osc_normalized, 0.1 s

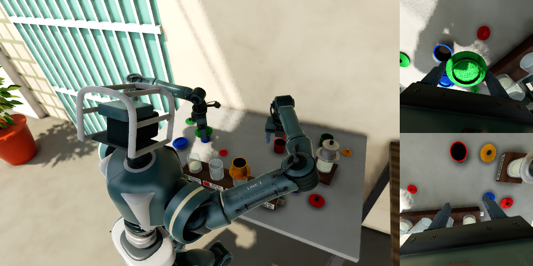R 541 -183 195, 9 4 -100, 45 -90 0, 75. L 431 166 135, 1 0 -100, -65 -76 0, 88. Base. Camera -143 -558 964, 45 59 -67, 72 -69 -13

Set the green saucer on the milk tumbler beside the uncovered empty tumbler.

[0.133, -0.041, -0.053, 0.010, -0.015, -0.011, -0.36, -0.118, 0.022, 0.037, 0.007, 0.011, -0.012, -0.45, 0.000, 0.000, 0.000]
